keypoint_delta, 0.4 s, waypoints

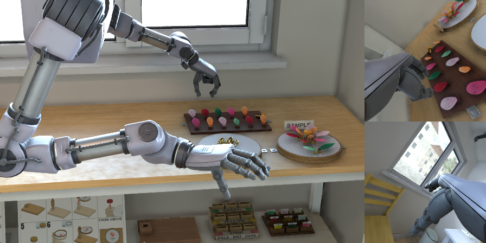R 153 678 1195, 67 71 -19, 67 -70 -24, 96, tips 15 -12 123, 26 105 124, 5 106 125, -16 106 122, -40 102 103. L 101 821 2115, -2 99 11, -99 0 -15, 34, tips 15 -22 124, 23 -71 126, 5 -71 125, -11 -40 66, -27 -38 60. Base. Camera 930, 1 41 91, 100 -2 0

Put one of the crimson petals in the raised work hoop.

R500500500 L500567500502501500502500499t500500500i500502500m500501500r500500500l500500500 B500500500
